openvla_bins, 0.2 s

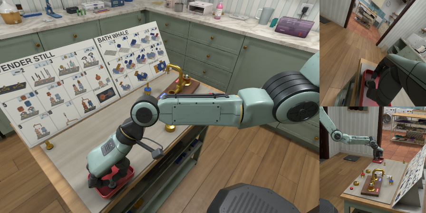R -152 229 537, -8 77 63, -88 25 -40, 1, tips 23 40 129, 25 66 131, 8 54 76, -14 52 68. Base. Camera 561, 4 -76 -65

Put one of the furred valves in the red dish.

128 128 128 128 128 128 5 128 125 129 128 131 129 128 128 128 128 128 128 128 128 128
